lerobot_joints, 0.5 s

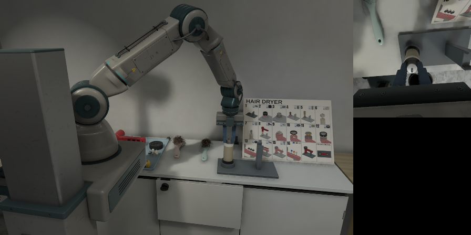R joints 60 50 20 93 -23 40 -31, 443 -408 135, 1 0 -100, 3 -100 0, 23. Torso joints 585. Base. Camera -568 -400 557, 93 20 -31, 21 -98 -2
{"j1.pos": 60.4, "j2.pos": 50.3, "j3.pos": 19.5, "j4.pos": 92.9, "j5.pos": -22.9, "j6.pos": 40.3, "j7.pos": -31.4, "grip.pos": 21, "t1.pos": 585.1, "forward.pos": 0.0, "left.pos": 0.0, "turn_left.pos": 0.0}

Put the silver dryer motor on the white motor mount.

{"j1.pos": 60.5, "j2.pos": 50.2, "j3.pos": 19.5, "j4.pos": 93.0, "j5.pos": -22.9, "j6.pos": 40.3, "j7.pos": -31.4, "grip.pos": 33, "t1.pos": 585.0, "forward.pos": 0.0, "left.pos": 0.0, "turn_left.pos": 0.0}
